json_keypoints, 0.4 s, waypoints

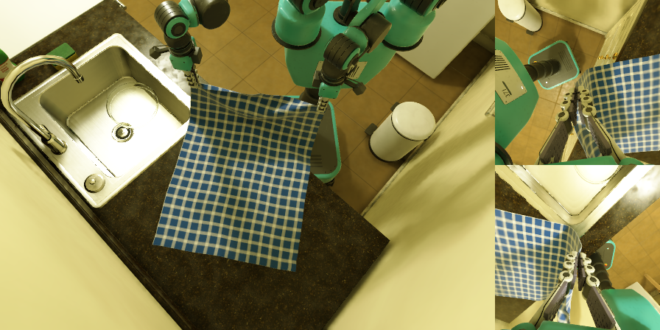R 243 -520 356, -2 10 -99, -97 22 4, 2. L 327 -122 356, -3 8 -100, 98 -22 -5, 3. Camera 857 -402 1220, -36 5 -93, 2 100 4
{"right": {"points": [244.9, -531.6, 475.3, 253.8, -522.0, 355.5, 232.3, -517.1, 356.3]}, "left": {"points": [331.4, -131.0, 475.7, 338.4, -124.4, 355.6, 316.4, -119.5, 356.7]}}

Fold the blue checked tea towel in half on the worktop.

{"right": {"points": [159.2, -521.7, 379.9, 161.7, -501.9, 261.2, 142.3, -497.5, 263.2]}, "left": {"points": [250.1, -123.6, 376.9, 247.2, -105.9, 257.6, 223.5, -100.9, 261.4]}}
